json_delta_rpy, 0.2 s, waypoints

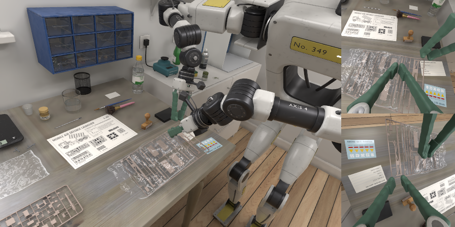R 436 -346 111, 31 16 -94, 95 -7 30, 17. L 533 -281 120, -3 -64 -77, -100 4 1, 1. Camera 1053 112 630, -65 -52 -55, -68 72 12

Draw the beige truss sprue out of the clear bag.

{"right": {"position": {"x": -6.3, "y": 33.4, "z": -5.2}, "rotation": {"roll": 0.8, "pitch": -2.1, "yaw": 0.5}}, "left": {"position": {"x": 1.8, "y": -1.7, "z": 0.9}, "rotation": {"roll": -0.1, "pitch": -0.2, "yaw": 0.1}, "grip": 0.00}}
